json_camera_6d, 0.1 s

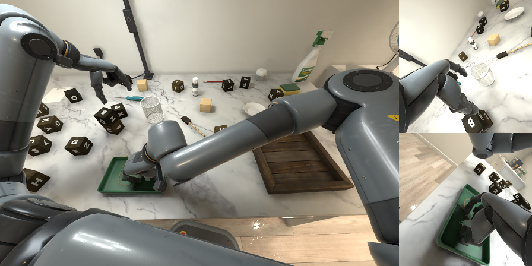R -173 149 434, 1 65 76, -100 -4 5, 15, tips 17 24 108, 26 68 109, 6 43 74, -13 40 66. L -294 -142 468, -1 65 76, -49 66 -57, 54, tips 17 1 123, 28 -94 125, 6 -44 75, -13 -40 67. Base. Head 13 50. Camera 440, 0 -65 -76
{"right": {"position": [-0.173, 0.149, 0.434], "rotation": [-0.060, 0.757, -0.651, -0.998, -0.039, 0.047], "gripper": 0.015, "thumb": [0.017, 0.024, 0.108], "index": [0.026, 0.068, 0.109], "middle": [0.006, 0.043, 0.074], "ring": [-0.013, 0.040, 0.066]}, "left": {"position": [-0.294, -0.142, 0.468], "rotation": [0.870, 0.379, -0.316, -0.493, 0.659, -0.569], "gripper": 0.054, "thumb": [0.017, 0.001, 0.123], "index": [0.028, -0.094, 0.125], "middle": [0.006, -0.044, 0.075], "ring": [-0.013, -0.040, 0.067]}, "base": [0.000, 0.000, 0.000], "head": [0.219, 0.867]}

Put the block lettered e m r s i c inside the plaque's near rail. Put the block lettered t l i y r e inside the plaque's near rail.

{"right": {"position": [-0.173, 0.135, 0.416], "rotation": [-0.061, 0.756, -0.652, -0.998, -0.039, 0.047], "gripper": 0.020, "thumb": [0.017, 0.019, 0.108], "index": [0.026, 0.073, 0.109], "middle": [0.006, 0.044, 0.074], "ring": [-0.013, 0.040, 0.066]}, "left": {"position": [-0.294, -0.142, 0.468], "rotation": [0.870, 0.379, -0.315, -0.493, 0.659, -0.568], "gripper": 0.053, "thumb": [0.017, 0.001, 0.123], "index": [0.028, -0.093, 0.125], "middle": [0.006, -0.044, 0.074], "ring": [-0.013, -0.040, 0.066]}, "base": [0.000, 0.000, 0.000], "head": [0.219, 0.866]}
